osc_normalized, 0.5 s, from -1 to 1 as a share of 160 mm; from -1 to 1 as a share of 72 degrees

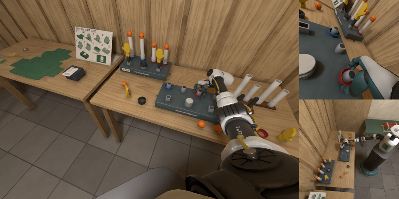R 491 -624 76, 0 0 -100, 100 1 0, 52, tips 15 12 124, 24 78 125, 6 79 125, -10 42 56, -22 41 51. Base. Head -25 48. Camera 65 -40 721, 60 -28 -75, -42 -91 0

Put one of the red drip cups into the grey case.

[-0.004, 0.007, 0.262, 0.001, 0.000, -0.012, -0.55, -0.001, -0.096, 0.000, 0.000, 0.089, 0.000, 0.001, 0.094, 0.001, 0.001, -0.008, 0.027, 0.001, -0.007, 0.026, 0.000, 0.000, 0.000, 0.000, 0.000]
